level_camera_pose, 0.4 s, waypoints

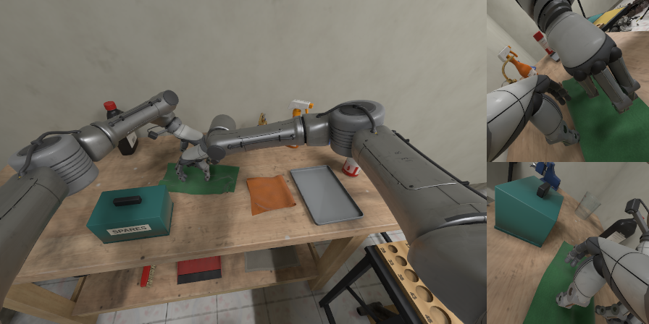R -176 525 490, -2 100 0, -99 -2 11, 66, tips 12 9 134, 26 92 135, 7 92 135, -11 43 71. L -183 522 591, 3 100 -1, -100 3 4, 66, tips 12 -10 134, 26 -92 135, 7 -92 135, -11 -43 71. Base. Head -8 42. Camera 734, 0 67 74, 100 0 0
R456631373498600500401498511066t500500500i500500500m500500500r500500500 L454630398503600499400503504066t500500500i500500500m500500500r500500500 B500500500 E500500

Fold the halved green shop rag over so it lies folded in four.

R454638373498600500400498507067 L457638398503600500400503506067 B499500500
